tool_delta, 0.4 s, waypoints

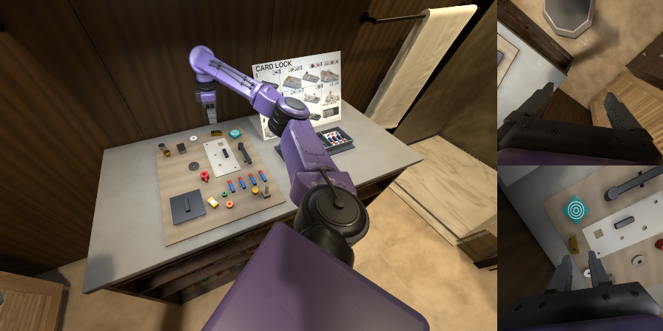R -144 438 631, 1 100 -1, 13 -1 -99, 32. L -400 321 -14, 0 100 0, -60 0 -80, 94. Base. Head -53 49. Camera 549, 0 76 65, 100 0 0

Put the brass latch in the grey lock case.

R495483583502500498500 L500500500 B500500500
